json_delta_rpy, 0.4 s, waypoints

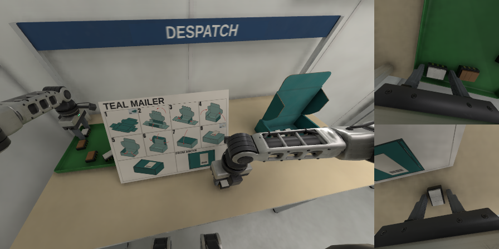R 285 -148 839, 0 0 -100, 13 -99 0, 48. L 553 476 843, -2 9 -100, -99 -15 0, 60. Base. Head -3 46. Camera 121 -5 1308, 70 -4 -72, -6 -100 0

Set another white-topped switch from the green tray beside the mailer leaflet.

{"right": {"position": {"x": 0.3, "y": 0.0, "z": -0.4}, "rotation": {"roll": 0.1, "pitch": -0.1, "yaw": 0.0}}, "left": {"position": {"x": -0.5, "y": -0.7, "z": -0.9}}, "head": {"pan": 0.1, "tilt": 0.0}}
